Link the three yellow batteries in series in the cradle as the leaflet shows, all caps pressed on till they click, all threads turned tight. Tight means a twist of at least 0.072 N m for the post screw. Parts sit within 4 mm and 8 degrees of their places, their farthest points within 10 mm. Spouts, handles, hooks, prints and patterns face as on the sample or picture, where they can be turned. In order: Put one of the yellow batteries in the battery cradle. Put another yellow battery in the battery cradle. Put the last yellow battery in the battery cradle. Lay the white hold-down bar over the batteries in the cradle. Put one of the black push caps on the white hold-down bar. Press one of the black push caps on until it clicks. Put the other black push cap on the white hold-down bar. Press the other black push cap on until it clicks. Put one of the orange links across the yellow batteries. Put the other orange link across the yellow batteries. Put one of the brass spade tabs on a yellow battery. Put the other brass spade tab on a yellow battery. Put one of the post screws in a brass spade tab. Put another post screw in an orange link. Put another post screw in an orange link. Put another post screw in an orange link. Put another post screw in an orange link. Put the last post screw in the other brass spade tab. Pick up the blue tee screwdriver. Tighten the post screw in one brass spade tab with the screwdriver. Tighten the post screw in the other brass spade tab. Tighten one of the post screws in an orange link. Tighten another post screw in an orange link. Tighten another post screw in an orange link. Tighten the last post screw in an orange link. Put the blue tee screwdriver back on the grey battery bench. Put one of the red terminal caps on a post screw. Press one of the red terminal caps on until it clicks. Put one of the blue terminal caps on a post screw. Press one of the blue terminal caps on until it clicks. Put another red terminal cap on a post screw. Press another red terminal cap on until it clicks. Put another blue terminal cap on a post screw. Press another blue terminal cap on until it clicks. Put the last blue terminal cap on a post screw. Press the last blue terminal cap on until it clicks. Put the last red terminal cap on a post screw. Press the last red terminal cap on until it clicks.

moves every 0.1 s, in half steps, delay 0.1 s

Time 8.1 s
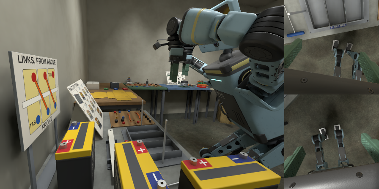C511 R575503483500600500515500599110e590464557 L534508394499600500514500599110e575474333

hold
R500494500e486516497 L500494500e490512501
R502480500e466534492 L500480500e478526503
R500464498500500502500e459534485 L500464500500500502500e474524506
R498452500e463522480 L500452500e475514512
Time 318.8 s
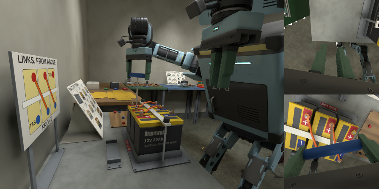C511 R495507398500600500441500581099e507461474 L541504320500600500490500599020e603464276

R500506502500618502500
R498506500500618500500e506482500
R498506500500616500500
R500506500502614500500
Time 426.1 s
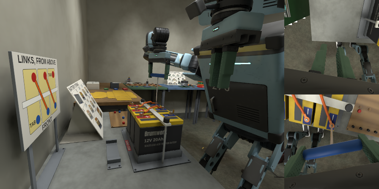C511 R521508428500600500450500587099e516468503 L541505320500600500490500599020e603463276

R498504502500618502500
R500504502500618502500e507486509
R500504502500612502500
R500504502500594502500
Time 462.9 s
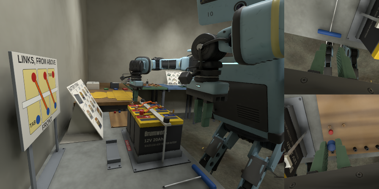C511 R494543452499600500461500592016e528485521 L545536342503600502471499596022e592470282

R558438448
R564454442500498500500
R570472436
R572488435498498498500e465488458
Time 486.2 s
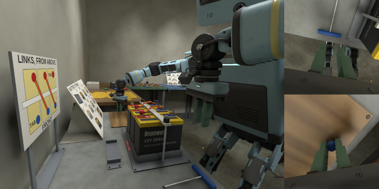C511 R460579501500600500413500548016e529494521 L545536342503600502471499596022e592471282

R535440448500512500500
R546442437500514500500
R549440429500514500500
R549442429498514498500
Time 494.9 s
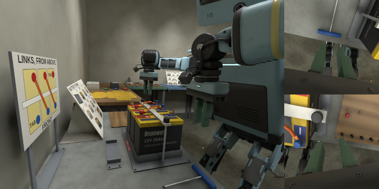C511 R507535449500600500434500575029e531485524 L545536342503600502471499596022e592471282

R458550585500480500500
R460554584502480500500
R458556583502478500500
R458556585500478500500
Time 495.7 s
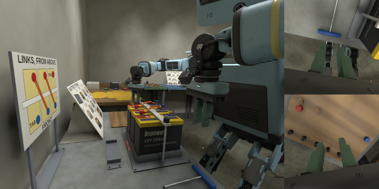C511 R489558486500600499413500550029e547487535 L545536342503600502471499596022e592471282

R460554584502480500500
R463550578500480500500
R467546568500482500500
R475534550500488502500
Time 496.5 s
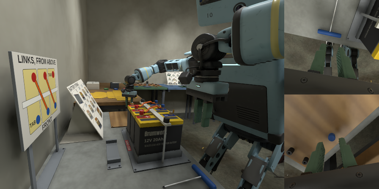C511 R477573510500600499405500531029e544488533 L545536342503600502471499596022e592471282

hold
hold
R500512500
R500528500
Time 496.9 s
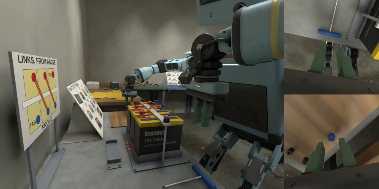C511 R477574510499600499405500531029e544489533 L545536342503600502471499596022e592471282

R502542500
R502546500
R500536500
R500522500
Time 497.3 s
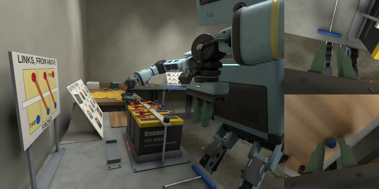C511 R477583510500600500405500531029e541491532 L545536342503600502471499596022e592471282

hold
hold
hold
R500500500500500500471
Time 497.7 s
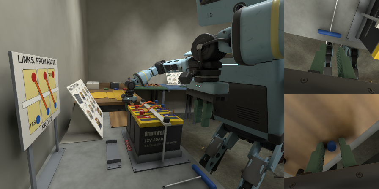C511 R477584510500600500405500531029e541491531 L545536342503600502471499596022e592471282

hold
hold
hold
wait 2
R502488498
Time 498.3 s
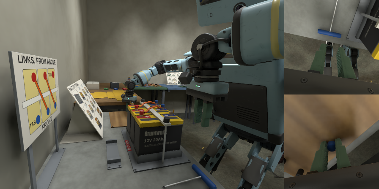C511 R477584510500600500405500531016e541491531 L545536342503600502471499596022e592471282

R505474490500502500500
R512458475500506500500
R519446457500510500500
R526438440500516500500
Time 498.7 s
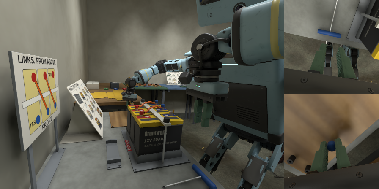C511 R480575505499600500406500535016e544489533 L545536342503600502471499596022e592471282

R533438424500518500500
R535440420500520500500
R535442418500520498500
R536442416500520498500
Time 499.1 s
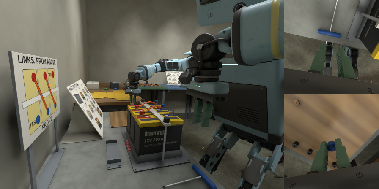C511 R487562488499600500413499549016e545487534 L545536342503600502471499596022e592471282

R536442414500520500500
R535442418498522500500
R535442418498522498500
R537442418500520498500
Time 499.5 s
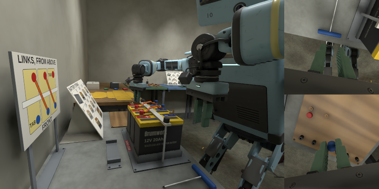C511 R495549469500600500421500562016e541487531 L545536342503600502471499596022e592471282

R535442418500520500500
R536442416498520500500e448496461
R538446416498520500500e447492456
R538456414500522500500e440494444
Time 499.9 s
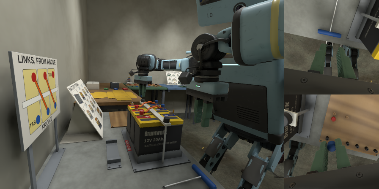C511 R504536451499600500432499573016e530487523 L545536342503600502471499596022e592471282

R538470410500522498500e436498438
R542484405498520498500e435498424
R542494403498520500500
R545498401498520500500
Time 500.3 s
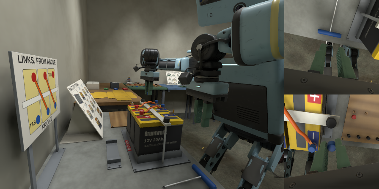C511 R513532431499600500444500583016e516487507 L545536342503600502471499596022e592471282

R544500403500520498500
R545500401500522500500e451498393
R545500401498522500500e461494389
R545500401498520500500e469496388
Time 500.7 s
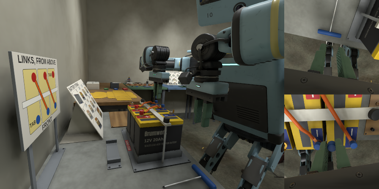C511 R523532409499600501458499591016e505487483 L545536342503600502471499596022e592471282

R542500405498520500500e479498388
R538504414498518500500e489500399
R531508430498514500500
R521510453500510500500
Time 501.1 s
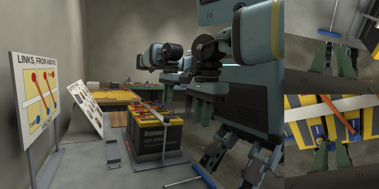C511 R531533390499600500470500595016e502487461 L545536342503600502471499596022e592471282

R512508475500506500500
R505506490
hold
R500500500
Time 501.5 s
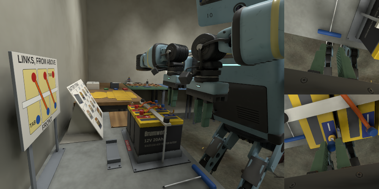C511 R533534387499600500472500596016e502487457 L545536342503600502471499596022e592471282

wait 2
R500504500
R500510500
R500518502
R500522502
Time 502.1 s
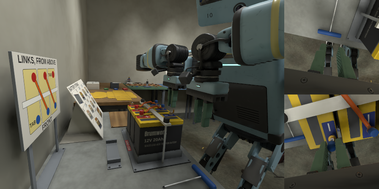C511 R533535387499600500472500596016e502489457 L545536342503600502471499596022e592471282

R502518500
R502514500
hold
hold
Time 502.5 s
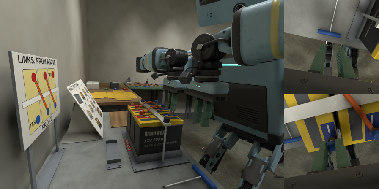C511 R533539387499600500472500596016e502491457 L545536342503600502471499596022e592471282

hold
R500502500
hold
R500506500
R500510500
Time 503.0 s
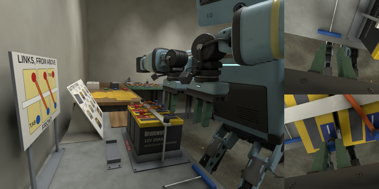C511 R533539387499600500472500596016e502491457 L545536342503600502471499596022e592471282

R500508500
hold
hold
R500502500500500498510
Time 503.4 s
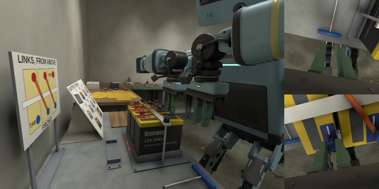C511 R533541387499600500472500596016e503491457 L545536342503600502471499596022e592471282

R500502500500500500505
hold
hold
hold
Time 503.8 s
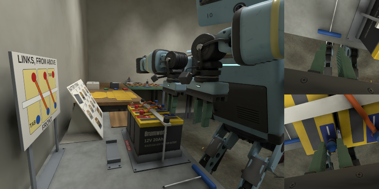C511 R533541387499600500472499596021e503492457 L545536342503600502471499596022e592471282

hold
R500492500
R500484500
R502480502
R502482502
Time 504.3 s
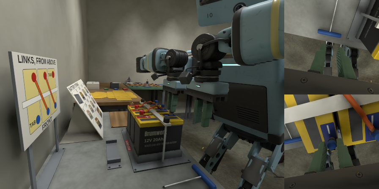C511 R533538387499600500472500596021e502490457 L545536342503600502471499596022e592471282

R500488500
hold
hold
hold
R500500500500500498479
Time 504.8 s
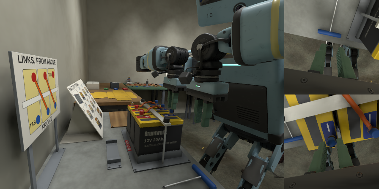C511 R533537387499600500472500596021e502489457 L545536342503600502471499596022e592471282

hold
hold
hold
hold
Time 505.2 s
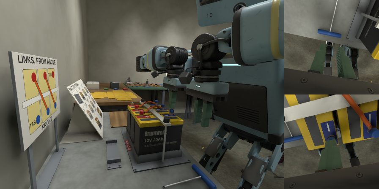C511 R533536387500600500472500596000e502490457 L545536342503600502471499596022e592471282

hold
R500506500
R500512500
R500518500
R500520500
R500526500500500500500
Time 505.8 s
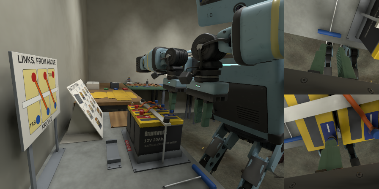C511 R533538387500600500472500596000e502491457 L546536342503600502471499596022e592471282

R500530500
hold
hold
R500518500
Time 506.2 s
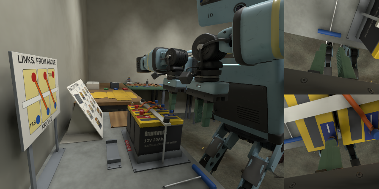C511 R533538387499600500472500596000e502491457 L546536342503600502471499596022e592471282

R498504504e500494504
R493484516
R484466531500500500529
R473466552500498500500
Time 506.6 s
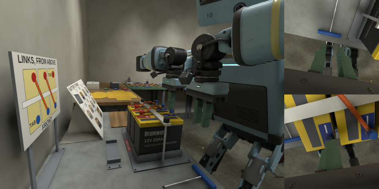C511 R531534390500600500472500596008e502488461 L545536342503600502471499596022e592471282

R461480572500496500500
R454490585
R452496589500498500500
R452500591502496502500e529496606
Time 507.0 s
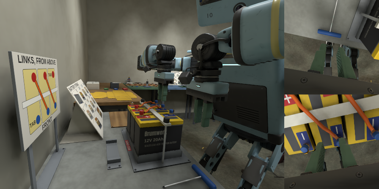C511 R522532408500600499470501595029e505487483 L545536342503600502471499596022e592471282

R452502593e537494603
R452500593502496500500
R450500593
R452504591500496500500
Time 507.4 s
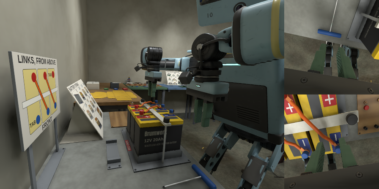C511 R511532428500600500467500595029e514487505 L545536342503600502471499596022e592471282

R452508589
R457524579502498500500
R463542570502496500500
R470562556
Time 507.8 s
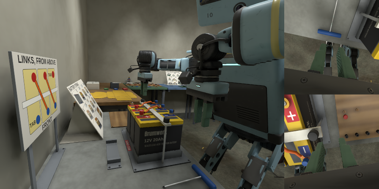C511 R502537446500600500465500594029e525488519 L545536342503600502471499596022e592471282

R475578548500498500500
R482584537500496500500
R486584525
R493580514
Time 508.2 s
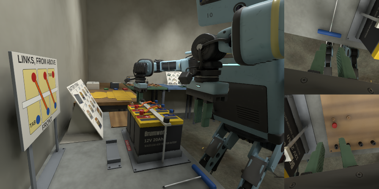C511 R497555454500600500463500593029e530492523 L545536342503600502471499596022e592471282

R498574506e496510496
R500568502
R500558500
R500542498
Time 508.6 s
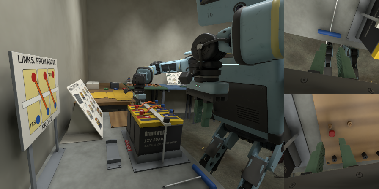C511 R497570455500600500463500593029e529494522 L545536342503600502471499596022e592471282

R500526498
R502514500
hold
hold
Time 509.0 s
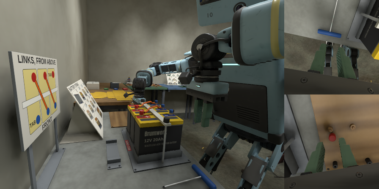C511 R497574455500600500463500593029e529496521 L545536342503600502471499596022e592471282

hold
R500512500
R502526502
R502538502
R502542502
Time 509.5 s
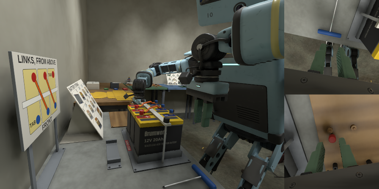C511 R497577455500600500463500593029e528497521 L545536342503600502471499596022e592471282

R502534500
R500520500
R500508500
hold
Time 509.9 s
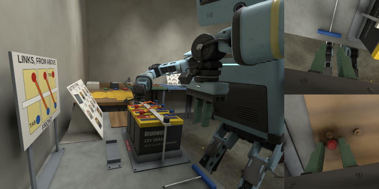C511 R497583456500600500463500593029e528499520 L545536342503600502471499596022e592471282

hold
R500500500500500500471
hold
hold
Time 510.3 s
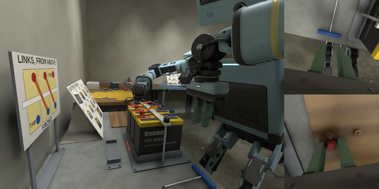C511 R497584456500600500463500593016e528499520 L545536342503600502471499596022e592471282

hold
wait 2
R500488500
R500470500
R500444500
